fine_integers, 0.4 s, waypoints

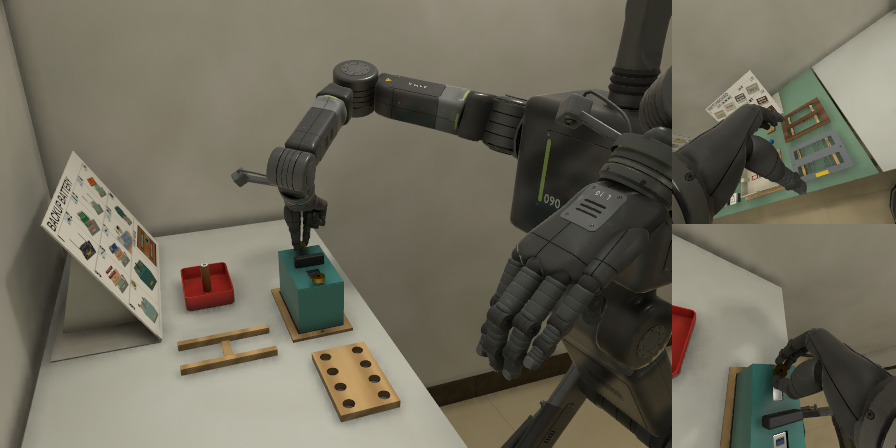R 400 -372 125, 0 0 -100, -55 -83 0, 16, tips 16 31 125, 24 61 126, 6 61 125, -10 43 55, -22 42 51. L 418 281 340, 0 0 -100, -100 0 0, 96, tips 15 12 123, 21 -106 124, 4 -106 125, -13 -107 122, -28 -104 102. Base. Camera 751 561 627, -38 -82 -42, -91 42 0
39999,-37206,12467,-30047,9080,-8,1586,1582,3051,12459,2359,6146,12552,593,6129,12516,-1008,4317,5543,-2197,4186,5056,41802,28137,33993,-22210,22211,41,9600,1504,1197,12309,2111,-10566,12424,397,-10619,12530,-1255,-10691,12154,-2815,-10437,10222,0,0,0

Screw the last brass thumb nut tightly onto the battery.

40031,-37115,12459,-30411,7977,54,1948,1604,2798,12459,2375,6338,12587,592,6259,12518,-1021,4346,5523,-2158,4184,5056,41827,28172,33964,-22211,22210,42,9600,1501,1194,12310,2112,-10562,12425,396,-10616,12531,-1257,-10692,12153,-2817,-10434,10224,3,4,-1
